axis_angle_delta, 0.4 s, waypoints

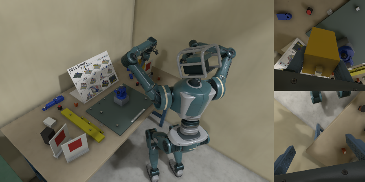R 324 -139 271, 0 0 -100, 0 100 0, 110. L 433 226 279, 8 28 -96, -97 26 -1, 52. Base. Camera -679 687 1029, 70 -29 -65, -31 -95 9

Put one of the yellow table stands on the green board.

right position: 0.0 0.0 0.0; rotation: 0.65 -0.76 -0.02 0.1
left position: 0.0 0.0 0.1; rotation: 0.97 0.05 0.23 0.1; gripper: 4.7
base: -0.7 -0.2 6.2
